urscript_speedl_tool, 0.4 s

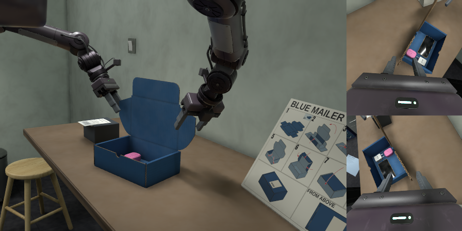R 57 257 958, -35 78 52, 90 13 41, 66. L -184 257 1163, 58 78 -25, -25 -12 -96, 44. Base. Camera 427, 1 23 97, 100 -4 0

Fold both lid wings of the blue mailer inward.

speedl(in_tool([0.000, 0.000, 0.000, 0.01, 0.00, 0.00]), a=5) # right
rq_move(251) # right
speedl(in_tool([0.000, 0.000, 0.000, 0.00, 0.00, 0.00]), a=5) # left
rq_move(255) # left
set_base([0.000, 0.000, 0.000])
